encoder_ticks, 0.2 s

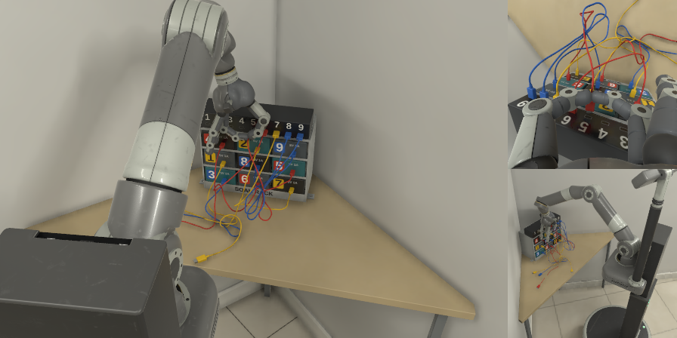R joints 11 45 17 76 -55 81 -95, 699 -87 244, -6 -30 -95, 2 95 -30, 0, tips 0 -12 159, 30 110 168, 0 7 161, -30 109 169. Torso joints 813. Base. Camera -419 -239 955, 80 10 -59, 12 -99 -1
2175,2561,2246,2915,1420,2966,966,0,0,-12,159,30,110,168,0,7,161,-30,109,169,813,0,0,2048

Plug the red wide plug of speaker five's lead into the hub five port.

2171,2569,2243,2899,1417,2975,959,0,0,-3,154,30,107,170,0,-6,153,-30,106,171,813,0,0,2048
